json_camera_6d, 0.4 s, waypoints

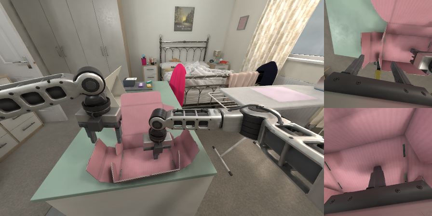R -28 216 488, -8 85 52, 98 -3 21, 0. L -193 109 380, -7 85 52, 100 3 8, 76. Base. Head -8 32. Camera 457, 0 -85 -53
{"right": {"position": [-0.028, 0.216, 0.488], "rotation": [-0.190, -0.525, 0.830, 0.978, -0.030, 0.205], "gripper": 0.000}, "left": {"position": [-0.193, 0.109, 0.380], "rotation": [-0.049, -0.521, 0.852, 0.996, 0.033, 0.077], "gripper": 0.076}, "base": [0.000, 0.000, 0.000], "head": [-0.140, 0.560]}

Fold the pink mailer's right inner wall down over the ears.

{"right": {"position": [-0.028, 0.225, 0.493], "rotation": [-0.190, -0.520, 0.833, 0.978, -0.029, 0.206], "gripper": 0.000}, "left": {"position": [-0.194, 0.110, 0.381], "rotation": [0.704, -0.331, 0.628, 0.707, 0.406, -0.579], "gripper": 0.101}, "base": [0.000, 0.000, 0.000], "head": [-0.140, 0.559]}
